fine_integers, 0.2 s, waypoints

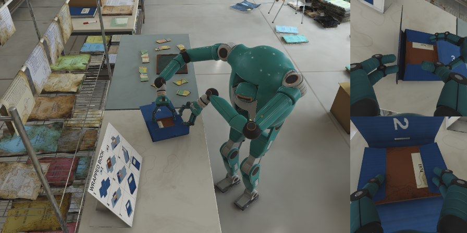R 493 -282 50, 36 65 -66, 90 -43 7, 105, tips 0 -62 145, 12 60 147, -12 60 147. L 471 -147 128, 59 -38 -71, -35 -91 20, 45, tips 0 33 129, 12 -31 130, -12 -27 129. Base. Camera 1323 889 1277, -47 -61 -64, -79 62 -1
49346,-28231,5034,-21449,-14003,-10151,10503,0,-6190,14546,1152,6030,14685,-1151,6016,14676,47134,-14699,12827,26153,-3799,9863,4462,0,3253,12943,1152,-3123,13042,-1152,-2714,12909,0,0,0

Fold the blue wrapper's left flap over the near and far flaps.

49289,-28283,3584,-21598,-14243,-10199,8999,0,-5373,14731,1152,6068,14677,-1151,5514,14777,46302,-16098,13012,25754,-4486,9728,4431,0,3247,13009,1151,-3149,13051,-1152,-2666,12959,0,2,2
